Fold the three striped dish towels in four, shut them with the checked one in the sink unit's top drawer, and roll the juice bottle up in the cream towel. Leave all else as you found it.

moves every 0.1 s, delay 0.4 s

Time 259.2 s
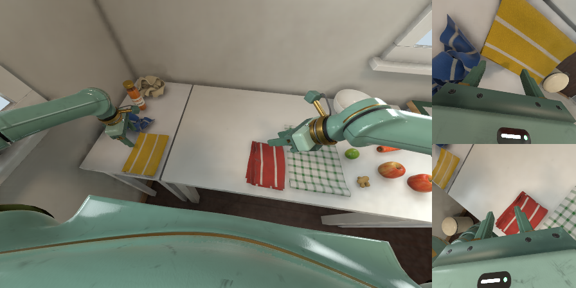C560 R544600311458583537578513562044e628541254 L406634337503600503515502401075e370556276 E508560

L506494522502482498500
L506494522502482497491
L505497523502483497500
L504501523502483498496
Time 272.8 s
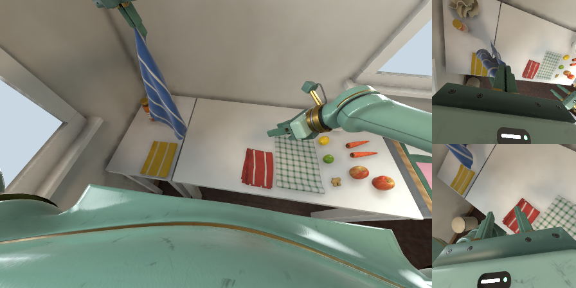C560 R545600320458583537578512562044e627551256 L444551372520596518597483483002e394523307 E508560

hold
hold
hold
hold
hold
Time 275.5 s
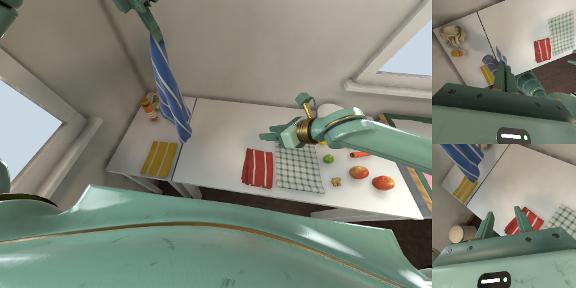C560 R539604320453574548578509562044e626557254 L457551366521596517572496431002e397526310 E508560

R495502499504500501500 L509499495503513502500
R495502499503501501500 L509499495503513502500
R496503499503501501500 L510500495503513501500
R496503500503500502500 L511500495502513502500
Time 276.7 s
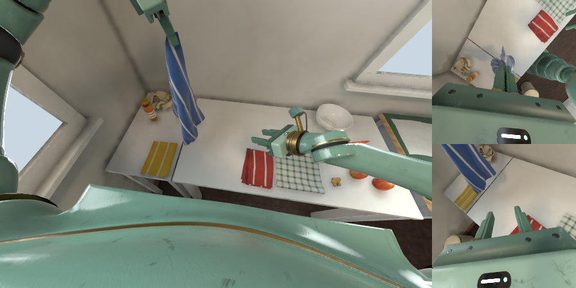C560 R533608320450564559579505561044e624565252 L470551360522596516522511403002e403528314 E508560

R495503499503500501500 L509499495503513501500
R496503499503500502500 L510499495503513501500
R496502499503500502500 L510500495503513502500
R496502499503501501500 L510500494502513502500
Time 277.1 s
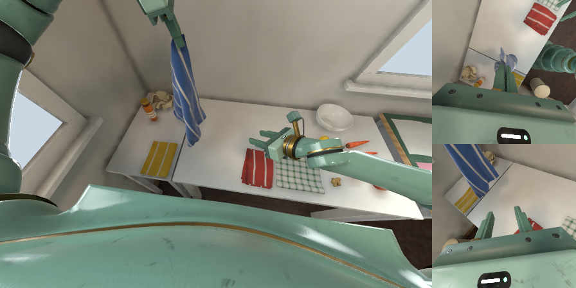C560 R532609320449559562579504561044e623569250 L474551358522596516503515401002e406529315 E508560

R496502500504501501500 L510499494502513502500
R495503500504500501500 L509499495503512502500
R495503499503500502500 L509500495503512502500
R496502499503501502500 L510500495503513502500
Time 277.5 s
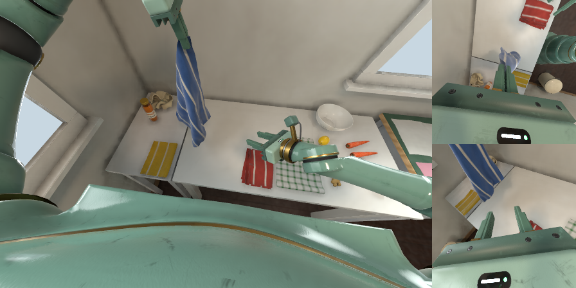C560 R530610320448556565579503561044e621572249 L478551356523596515483519403002e408530316 E508560

R496503498503501501500 L510499495503514502500
R495502499503500501500 L510499495503513502500
R495502499503500501500 L509500495502512502500e509505503
L505500497501507501500
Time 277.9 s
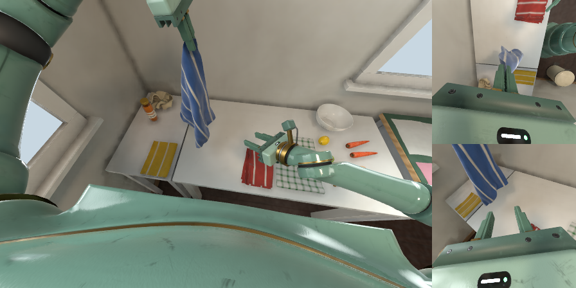C560 R528611320448552568580502560044e620575247 L482551354523596515467522408002e411530317 E508560

hold
L500499499
hold
hold
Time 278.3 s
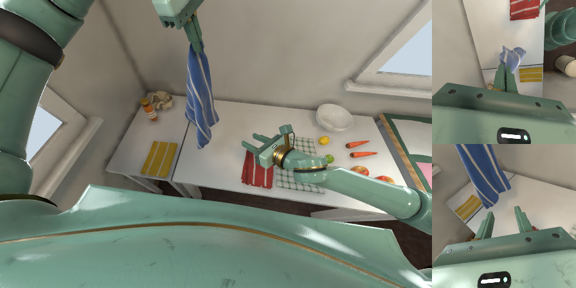C560 R526613319447548570580500560044e618579246 L487551352523596514448524418002e415532318 E508560

hold
hold
hold
hold
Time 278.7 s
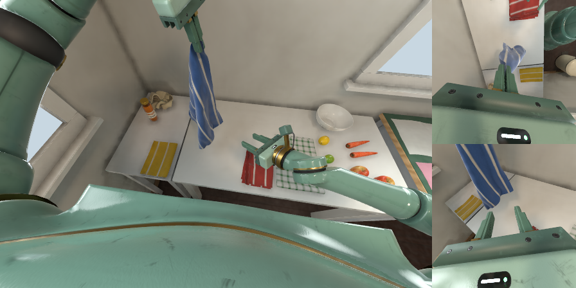C560 R526612319447547571580500560044e618579245 L487551352523596514448524418002e416532319 E508560

hold
hold
hold
hold
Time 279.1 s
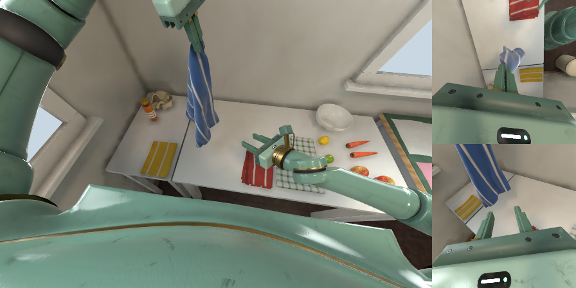C560 R526613319447548570580500560044e618579245 L487551352523596514448524418002e416532319 E508560

hold
hold
hold
hold
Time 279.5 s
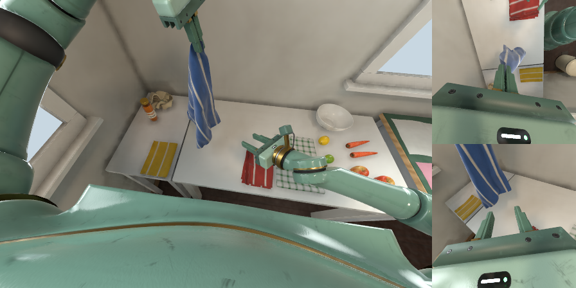C560 R526613319447548570580500560044e618579245 L487551352523596514448524418002e416532319 E508560

hold
hold
hold
hold
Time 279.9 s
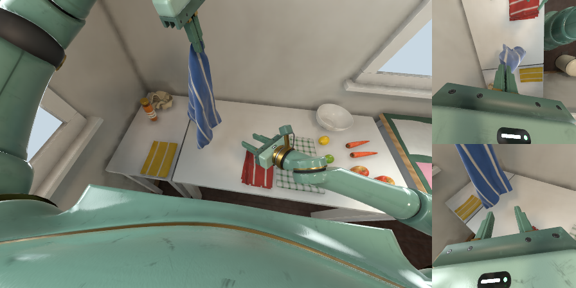C560 R526613319447548570580500560044e618579245 L487551352523596514448524418002e416532319 E508560

hold
hold
hold
hold
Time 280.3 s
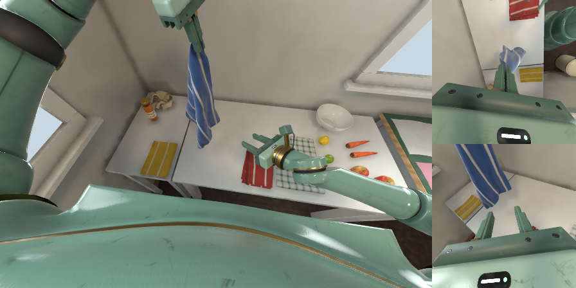C560 R526613319447548570580500560044e618579245 L487551352523596514448524418002e416532319 E508560

hold
hold
hold
hold
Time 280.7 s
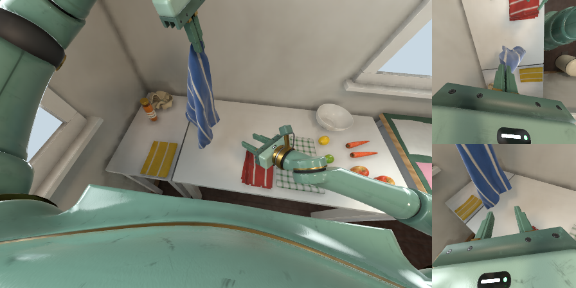C560 R526613319447548570580500560044e618579245 L487551352523596514448524418002e416532319 E508560

hold
hold
hold
hold
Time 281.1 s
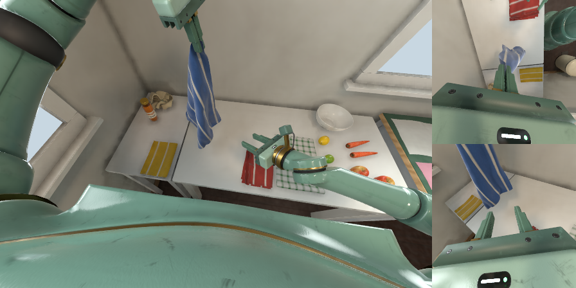C560 R526613319447548570580500560044e618579245 L487551352523596514448524418002e416532319 E508560

hold
hold
hold
hold
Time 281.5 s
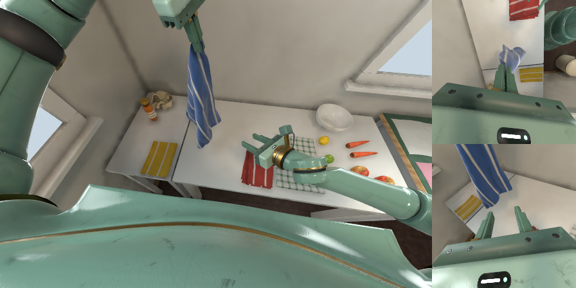C560 R526613319447548570580500560044e618579245 L487551352523596514448524418002e416532319 E508560

hold
hold
hold
hold
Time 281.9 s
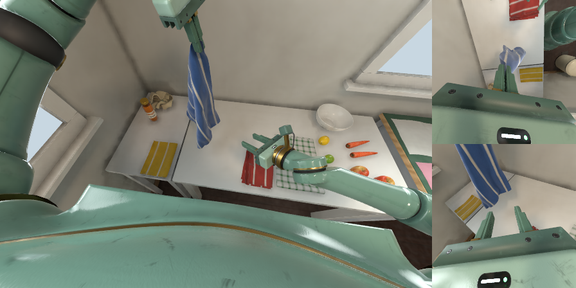C560 R526613319447548570580500560044e618579245 L487551352523596514448524418002e416532319 E508560

hold
hold
hold
hold
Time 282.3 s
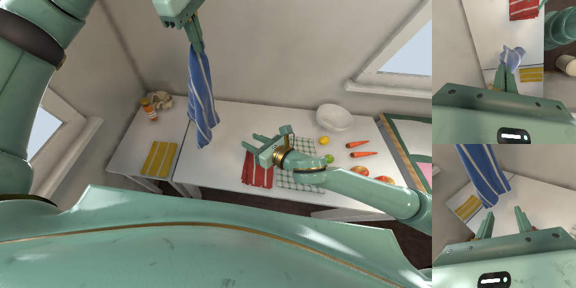C560 R526613319447548570580500560044e618579245 L487551352523596514448524418002e416532319 E508560

hold
hold
hold
hold
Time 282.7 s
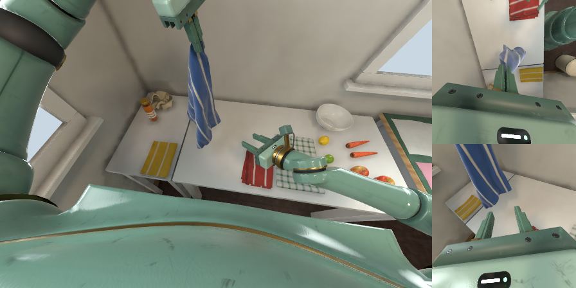C560 R526613319447548570580500560044e618579245 L487551352523596514448524418002e416532319 E508560

hold
hold
hold
hold
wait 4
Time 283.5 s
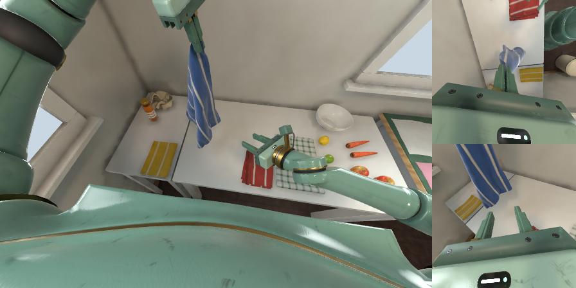C560 R526613319447548570580500560044e618579245 L487551352523596514448524418002e416532319 E508560

hold
L500499500502506501500
L500499500503512502500
L500500499503514502500
L500500499503514501500
L500500500503514501500
L500499500503514502500
